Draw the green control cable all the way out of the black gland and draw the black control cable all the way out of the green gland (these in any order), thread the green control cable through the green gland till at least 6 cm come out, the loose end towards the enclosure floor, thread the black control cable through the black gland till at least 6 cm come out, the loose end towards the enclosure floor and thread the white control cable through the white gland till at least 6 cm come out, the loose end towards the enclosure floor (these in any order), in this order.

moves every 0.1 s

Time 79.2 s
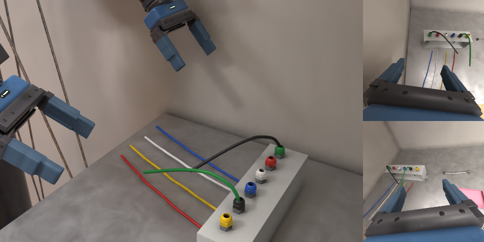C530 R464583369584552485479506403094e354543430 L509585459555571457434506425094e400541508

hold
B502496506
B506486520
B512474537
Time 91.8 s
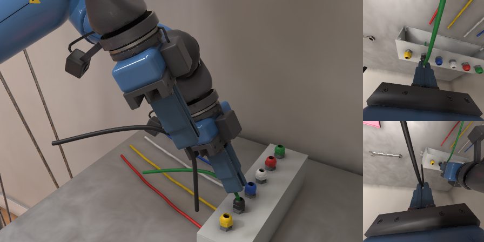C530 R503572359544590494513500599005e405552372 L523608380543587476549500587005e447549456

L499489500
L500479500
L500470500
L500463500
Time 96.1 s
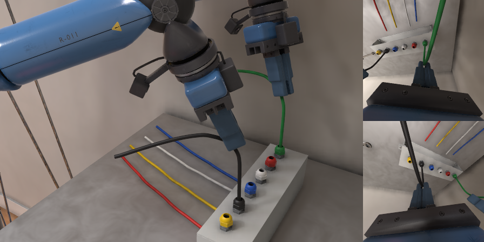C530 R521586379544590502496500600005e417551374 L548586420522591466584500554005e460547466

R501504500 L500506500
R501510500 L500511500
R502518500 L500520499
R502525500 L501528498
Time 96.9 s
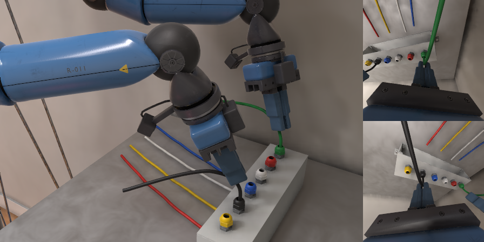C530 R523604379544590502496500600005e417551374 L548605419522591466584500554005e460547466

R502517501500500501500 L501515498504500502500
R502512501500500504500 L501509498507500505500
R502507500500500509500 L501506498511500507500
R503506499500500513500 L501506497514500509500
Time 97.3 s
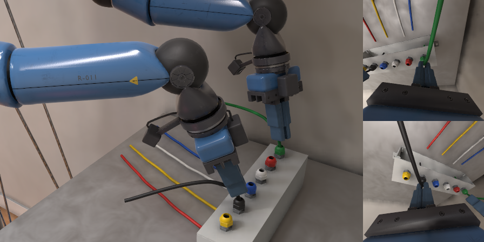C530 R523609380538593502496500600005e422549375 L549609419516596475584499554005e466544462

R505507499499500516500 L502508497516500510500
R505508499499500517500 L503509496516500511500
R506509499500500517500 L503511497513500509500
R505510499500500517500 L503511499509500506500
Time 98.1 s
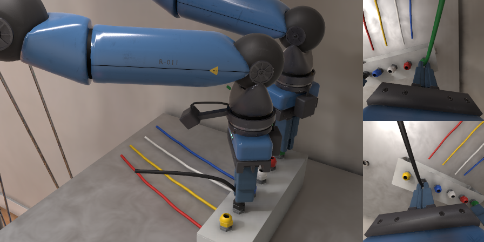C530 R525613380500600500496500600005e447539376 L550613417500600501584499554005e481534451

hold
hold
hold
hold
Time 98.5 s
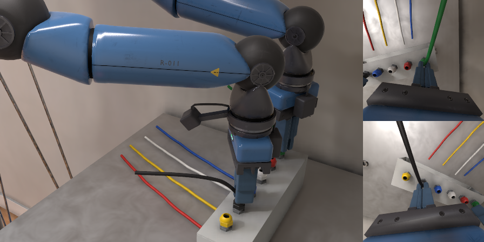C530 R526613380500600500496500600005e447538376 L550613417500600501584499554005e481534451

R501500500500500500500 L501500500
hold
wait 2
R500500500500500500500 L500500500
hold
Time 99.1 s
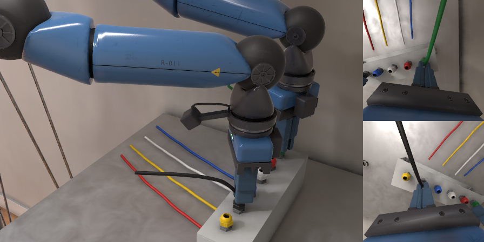C530 R525613380500600501496499600005e448538376 L550613417500600501584499554005e481534451

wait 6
R500500500500500500510 L500500500500500500510
R500500500500500500508 L500500500500500500508
hold
hold
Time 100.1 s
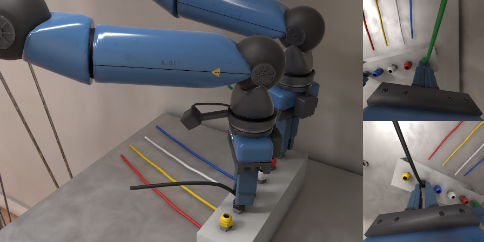C530 R526613380500600501496499600013e447538376 L550613417500600501584499554005e481534451

hold
hold
R500500500500500500513 L500500500500500500513
hold
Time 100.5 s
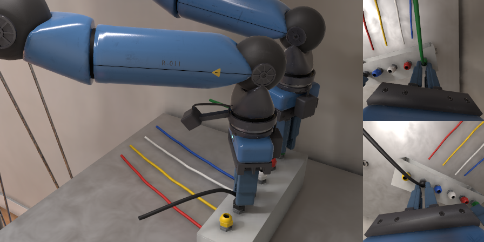C530 R526613380500600501496499600013e448538376 L550613417500600501584499554013e481534451

R501501499500500499500 L500501501
hold
hold
L500500500
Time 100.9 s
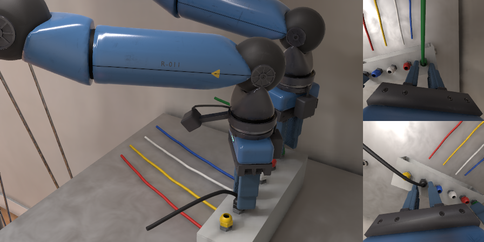C530 R526613379500600501496500600026e447538376 L550613417500600501584499554026e481534451

hold
R499495500 L499495500
R499489500 L499489500
R499480500500500499500 L499481500
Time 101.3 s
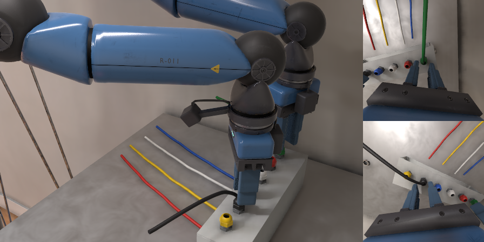C530 R526610379501600501496499600026e447539376 L550610417500600501584499554026e480534451

R498472500 L498474500500498500500
R495469499499501496500 L494473502498493500500
R492469498499503493500 L489475504496487500500
R488471496499504489500 L483481507495480499500
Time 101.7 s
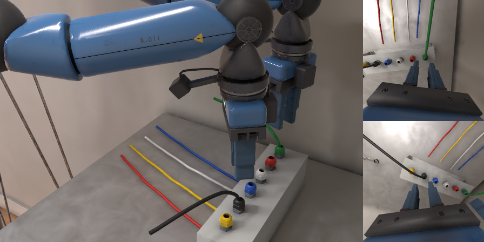C530 R524597379509600500499501600026e440543375 L547599418501600497576501566026e475538454

R486474494499505485500 L480487509493475498500
R483475494499506484500 L477491511492472498500
R483475493500507483500 L477492511492470499500
R485478494500506484500 L477493511491469499500
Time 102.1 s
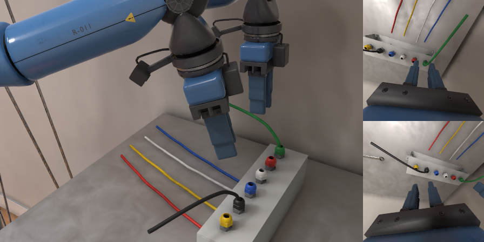C530 R516585376533594497508500600026e422550374 L537595423507599487541509591026e462546462

R487481494499505486500 L478493511491470498500
R490486496499504490500 L478493511492470498500
R494491497500502494500 L478493511492470499500
R498495498500501497500 L479496511490471500500
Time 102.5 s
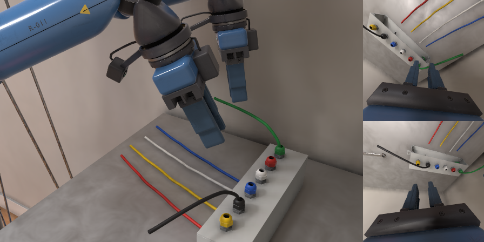C530 R513580374545589495512499599026e410552374 L527591427518596480497521598026e447551469

L479500511489471500500
L478504511488472502500
L477507511486473504500
L477509511486473504500
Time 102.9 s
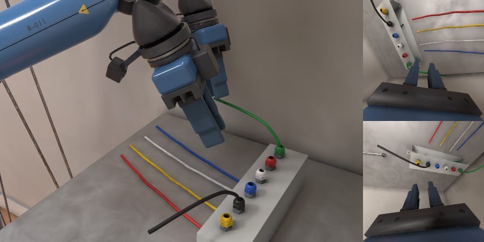C530 R513580374545589495513500599026e410552374 L517593432525592471456538582026e431553476

L477510511486473504500
L478510511485473504500
L478510511485473504500
L478510511485473504500
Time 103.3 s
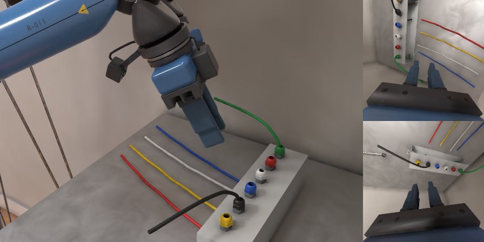C530 R513580374545589495513500599026e410552374 L507598437534586463426549547026e413551482

L479510511485473504500
L483513509484474505500
L488515505483475506500
L494518501482476508500
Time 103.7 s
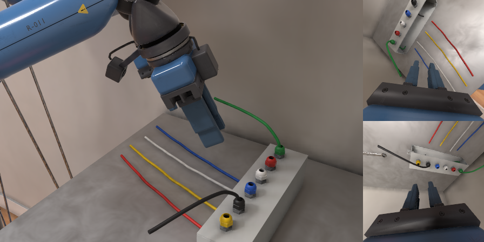C530 R513580374546589495513500599026e410552374 L500604440543579457412548501026e399546484

R500500500 L501520497481478509500
L505521495481478509500
L506522494480478509500
L506522493480479509500
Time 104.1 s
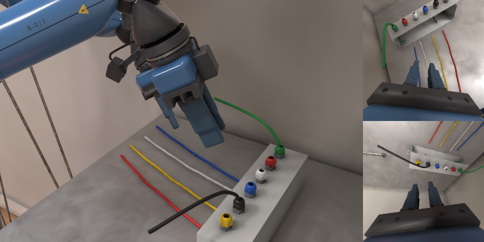C530 R513580374545589495513500599026e410552374 L503614438548571449414529459026e399547482

L506522494480479509500
L506520495482480508500
L506517496484482507503
L504513497488488505500
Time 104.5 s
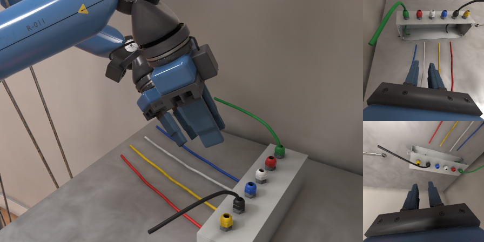C530 R513580374545589495513500599026e410552374 L505622436555563446428504431026e403548482

L502508498493493503500
L501503499497496501500
L499501500
hold
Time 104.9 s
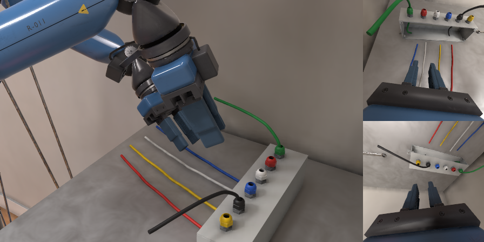C530 R513580374545589495513500599026e410552374 L505624435557562446431500428029e404548482

hold
hold
hold
L502503498
L504507495
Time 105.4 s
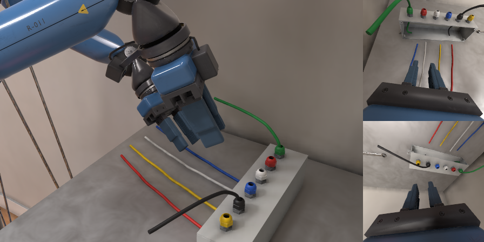C530 R513580374545589495513500599026e410552374 L506624435557562446431500428029e404548482

L506512492
L506516491
L507517491
L506516493
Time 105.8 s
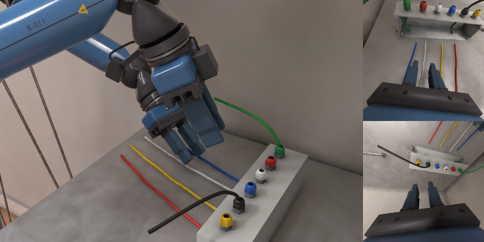C530 R513580374545589495513500599026e410552374 L509631431557562446431500428029e411550482

L503513496
L501510498
L500507500
L500504500
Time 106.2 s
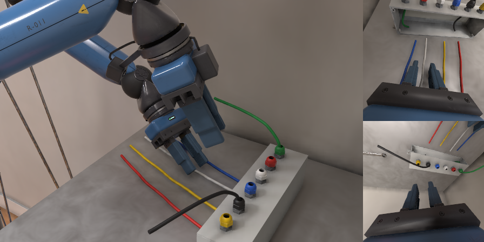C530 R513580374545589495513500599026e410552374 L510636430557562446431500428029e415551481

hold
hold
L499500500500499501471
hold
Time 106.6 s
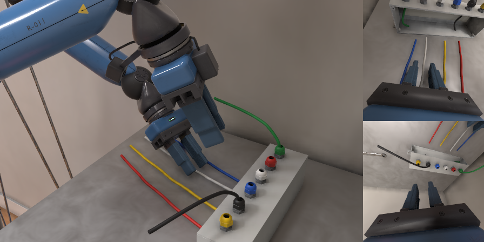C530 R513580374545589495513500599026e410552374 L510636430557562446431500427029e415551481

L500500500500500500500
hold
L500500500
hold
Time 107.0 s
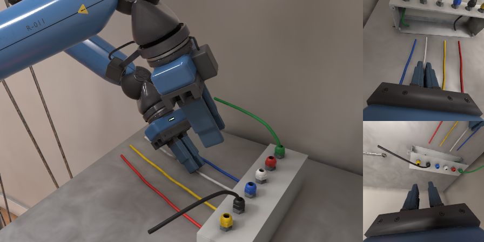C530 R512580374545589495513500599026e410552374 L510636430557562446431500427005e415551481

hold
hold
hold
hold
L500497500
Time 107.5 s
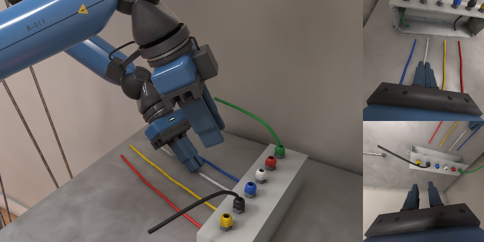C530 R513580374545589495513500599026e410552374 L510636430557562446431500427004e415551481

L500492500501501499500
L500483500503503497500
L500474500506506495500
L500464500510510493500
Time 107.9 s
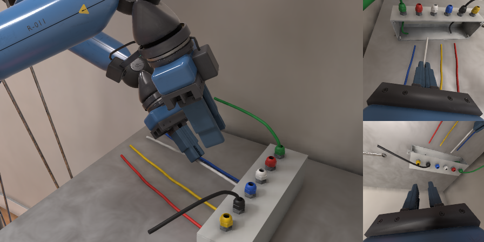C530 R513580374545589495513500599026e410552374 L510627430557563447427509433004e411550483

L500456500513513491500
L500452500514515489500
L500452500515516488500
L500452500516516487500
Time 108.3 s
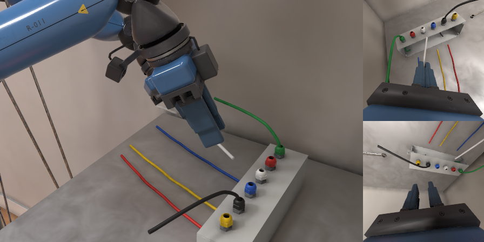C530 R513580374545589495513500599026e410552374 L509606431555566449417535456004e404548485

L500452499516516488500
L502456497516517488500
L504462496516518488500
L508470493517519487500
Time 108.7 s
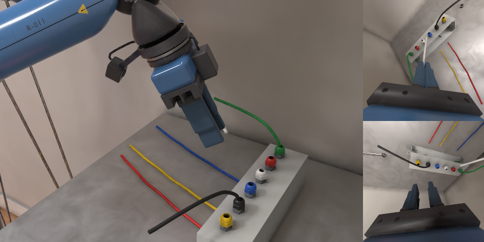C530 R513580374546589495513500599026e410552374 L511588429555568451419558490004e403548487

L511477489518520487500
L513482487518521487500
L513485487518521488500
L513487487519521488500
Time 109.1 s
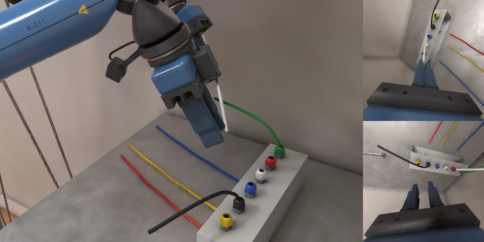C530 R513580374545589495513500599026e410552374 L516580424553571454435569532004e412550485

L514487486519521487500
L514489486518521487500
L514491485518522488500
L516495484518522488500
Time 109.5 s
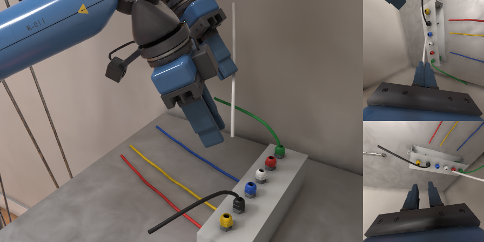C530 R513580374545589495513500599026e410552374 L523576417552574457466564569004e423552481

L517500484518522488500
L517503484518522489500
L517504483518522489500
L516505483517523489500
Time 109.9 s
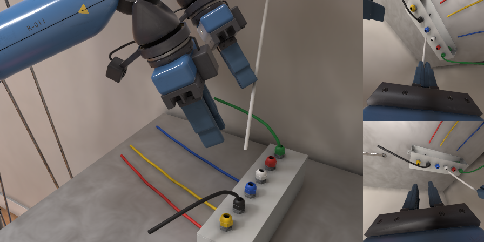C530 R513580374545589495513500599026e410552374 L531577410551576460503545589004e434553475

L516506484517522490500
L514507486516520491500
L511507489514518492500
L507506493510513494500
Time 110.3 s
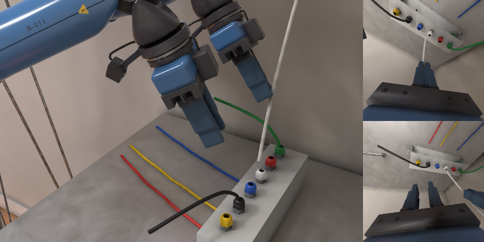C530 R513580374545589495513500599026e410552374 L536580404549579463534521591004e442552469

L504504496506508496500
hold
hold
hold
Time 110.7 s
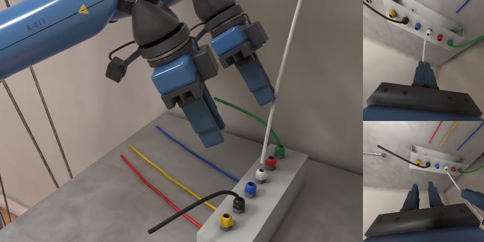C530 R513580374545589495513500599026e410552374 L537581404550579464539517590004e443552468

L500500500
hold
hold
hold
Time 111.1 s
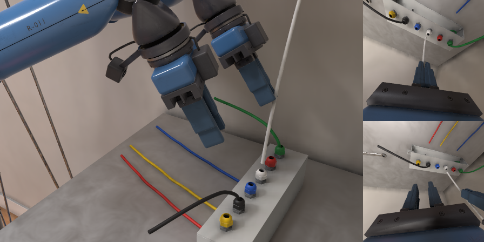C530 R513580374545589495513500599026e410552374 L537581404550579464539517590004e443552468

hold
hold
L500501500
L500502501
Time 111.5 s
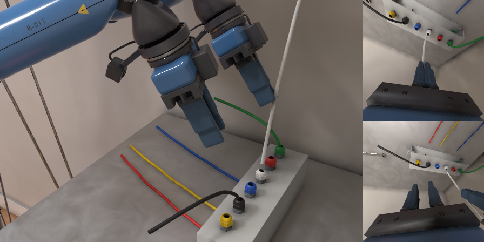C530 R513580374545589495513500599026e410552374 L537582404550579464539517590004e443552468

L501504502
L501505502
L501505501
L500503501
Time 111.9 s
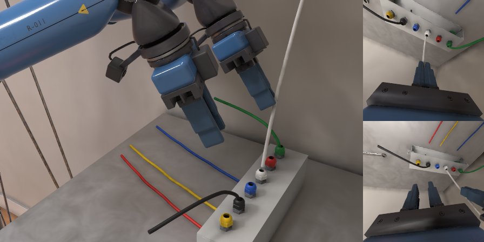C530 R513580374545589495513500599026e410552374 L538584404550579464539517590004e443552469

L500501501
hold
L500500500
hold
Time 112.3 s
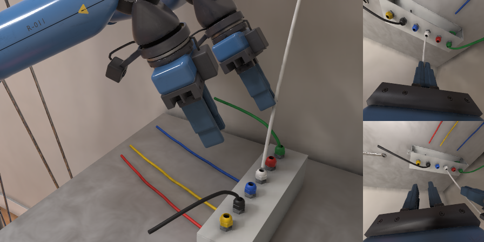C530 R513580374545589495513500599026e410552374 L538584405550579464539517590004e443552469

hold
L500500500
L499501500
L499504500
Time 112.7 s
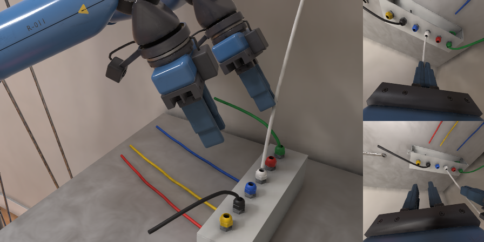C530 R513580374545589495513500599026e410552374 L538584405550579464539517590004e442552469

L499506501
L500506501
L500505500
L500503500
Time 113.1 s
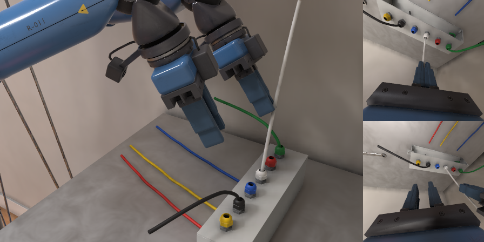C530 R513580374545589495513500599026e410552374 L538587405550579464539517590004e442552469

hold
hold
hold
hold
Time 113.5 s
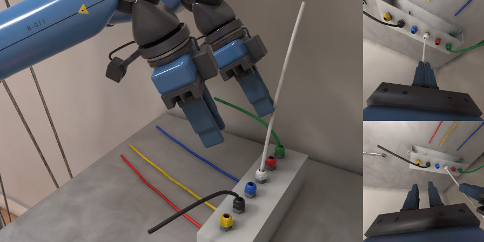C530 R513580374545589495513500599026e410552374 L538587405550579464539517590004e442552469

hold
L499501498502501498500
L497503496504501497500
L495507493507500496500
